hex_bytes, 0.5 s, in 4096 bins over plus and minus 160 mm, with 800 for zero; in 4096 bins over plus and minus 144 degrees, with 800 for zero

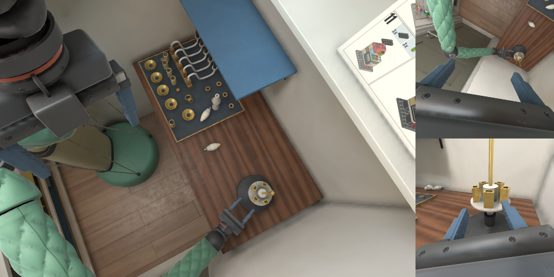R 198 1076 -47, 70 6 71, 71 -21 -68, 64. L -144 283 67, -3 96 -29, 77 20 61, 110. Base. Camera 1215, 2 97 24, 100 -2 0

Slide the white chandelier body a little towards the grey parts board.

6528607D27FE8238906A880B7F47FB800800800000800800800
